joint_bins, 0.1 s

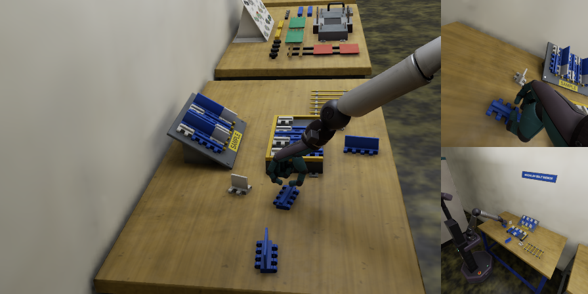R joints 44 26 24 102 19 20 -24, 571 -155 38, 5 20 -98, 97 -25 0, 7, tips 17 32 106, 18 63 108, 7 43 74, -10 40 66, -22 40 60. Torso joints 530. Base. Camera 471 1023 766, 20 -87 -45, -98 -18 -8

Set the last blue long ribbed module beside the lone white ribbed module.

128 129 129 129 128 126 127 19 128 128 128 128 128 128 128 128 128 128 128 128 128 128 128 128 128 128 128
